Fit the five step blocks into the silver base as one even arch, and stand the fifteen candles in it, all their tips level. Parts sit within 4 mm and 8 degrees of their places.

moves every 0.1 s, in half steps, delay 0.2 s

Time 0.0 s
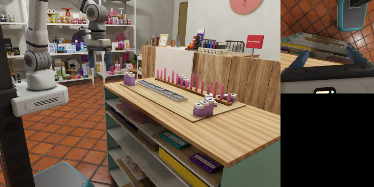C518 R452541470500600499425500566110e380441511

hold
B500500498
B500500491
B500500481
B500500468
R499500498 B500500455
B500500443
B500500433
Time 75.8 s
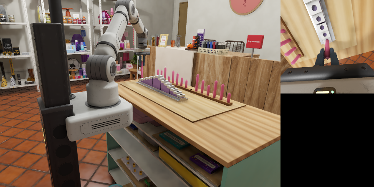C518 R503563620500600500404500471015e478472537

R500510500501474498500
R500510500500468500500
R500510500500468500500
R500512500500478500500
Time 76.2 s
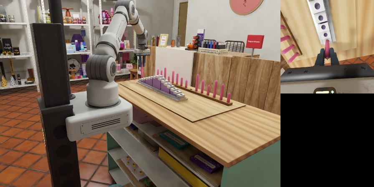C518 R503565620501600501410501457015e478472537

R500512500
R500512500
hold
hold
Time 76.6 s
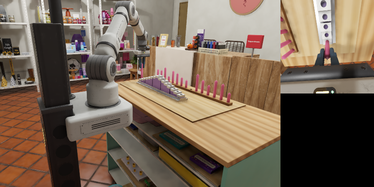C518 R503567620500600501414501448015e478473538

hold
R500500500500500500519
hold
hold
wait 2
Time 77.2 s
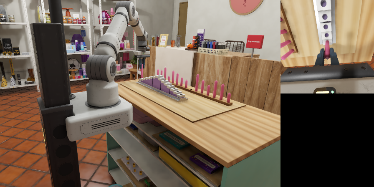C518 R503568620500600500414501449022e478473538

hold
R498488499
R500464500
R502436501500502500500
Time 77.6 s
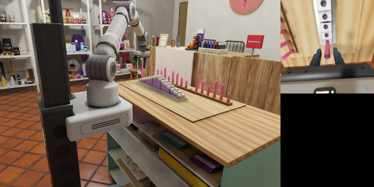C518 R503568620500600501414501449034e478473538

R504412499500506500500
R522408504502508501500
R553424513504510501500
R583454521505510504500
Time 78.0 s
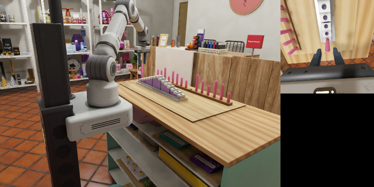C518 R504557620500600501413501450034e477470535

R603484527505510504500
R609500526507510504500
R609506526508508502500
R609510526508508502500
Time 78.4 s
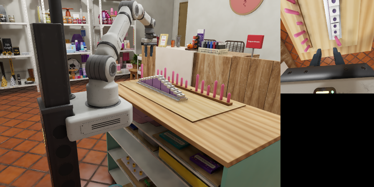C518 R521546624499600504410501457034e488477538

R605520525508510502500
R590540521506510502500
R563570513502510501500
R535594510500510500500
